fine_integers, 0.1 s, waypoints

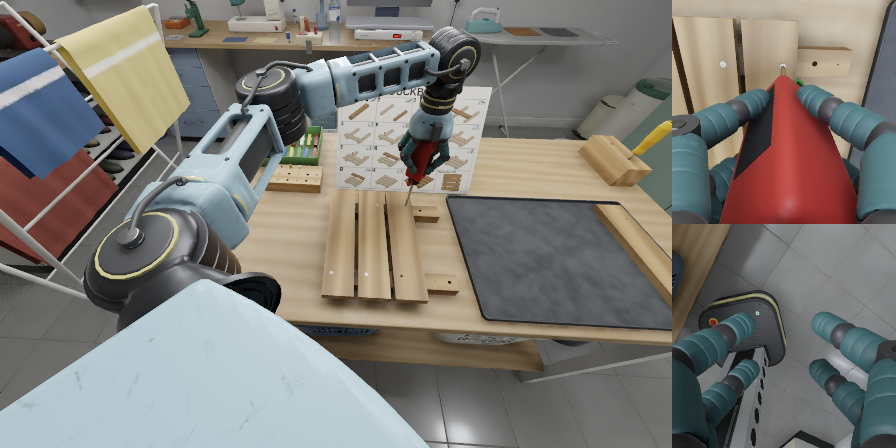R 386 -321 151, 1 1 -100, -20 -98 -1, 35, tips 18 -26 131, 19 26 131, -19 26 131, -19 -26 131. L 567 255 192, 1 -1 -100, 70 -72 2, 15, tips 22 15 128, 19 -16 129, -19 -15 128, -19 18 130. Base. Head 46 52. Camera 101 52 555, 43 45 -78, 72 -69 0
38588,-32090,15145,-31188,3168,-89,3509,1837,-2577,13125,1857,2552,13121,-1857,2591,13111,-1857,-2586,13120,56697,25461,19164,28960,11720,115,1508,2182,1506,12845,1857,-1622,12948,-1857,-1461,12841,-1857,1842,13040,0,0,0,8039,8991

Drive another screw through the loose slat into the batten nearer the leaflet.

38758,-32022,15095,-31208,3170,-60,3464,1836,-2581,13122,1857,2563,13116,-1857,2632,13201,-1857,-2611,13154,56673,25538,17762,29147,11426,-180,50,1859,-1482,10953,1857,2776,9558,-1857,2733,9641,-1857,-2764,9445,-1,11,-5,7866,8991
